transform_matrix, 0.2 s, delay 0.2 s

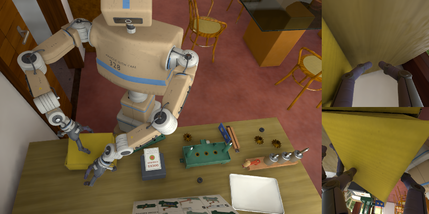R 438 -55 104, -6 43 -90, -90 -42 -14, 93, tips 0 -53 145, 0 56 147. L 596 9 44, 57 -45 -69, 76 60 24, 14, tips 0 16 146, 0 -15 147. Base. Camera 703 392 1047, -54 -17 -82, -38 93 5
right matrix: 0.438 -0.897 -0.057 0.438 -0.798 -0.417 0.434 -0.055 -0.413 -0.145 -0.899 0.104; gripper: 0.093; thumb: 0.000 -0.053 0.145; index: 0.000 0.056 0.147
left matrix: -0.305 0.762 0.571 0.596 0.664 0.600 -0.446 0.009 -0.682 0.243 -0.690 0.044; gripper: 0.014; thumb: 0.000 0.016 0.146; index: 0.000 -0.015 0.147
base: 0.000 0.000 0.000

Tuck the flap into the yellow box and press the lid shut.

right matrix: 0.393 -0.907 -0.153 0.432 -0.819 -0.420 0.390 -0.058 -0.418 -0.028 -0.908 0.105; gripper: 0.110; thumb: 0.000 -0.066 0.145; index: 0.000 0.060 0.147
left matrix: -0.306 0.760 0.573 0.602 0.664 0.602 -0.444 0.012 -0.682 0.245 -0.689 0.048; gripper: 0.015; index: 0.000 -0.016 0.147
